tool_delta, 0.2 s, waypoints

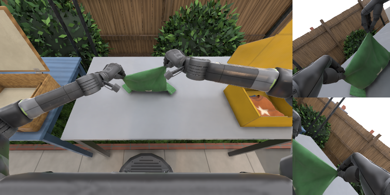R 108 408 488, -12 88 46, -36 -47 81, 0, tips 13 45 124, 21 53 126, 3 52 126, -13 47 122, -28 49 109. L -130 460 455, 23 88 42, -30 47 -83, 0, tips 15 -43 125, 23 -54 127, 2 -50 126, -12 -47 122, -28 -49 109. Base. Head 0 54. Camera 631, 0 82 57, 100 0 0

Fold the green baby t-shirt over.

R512476510500503501500t505531483i498480491m502489494 L497516499500497501500t504463482i496524489m503511494r500500500l500500500 B500500500 E500499
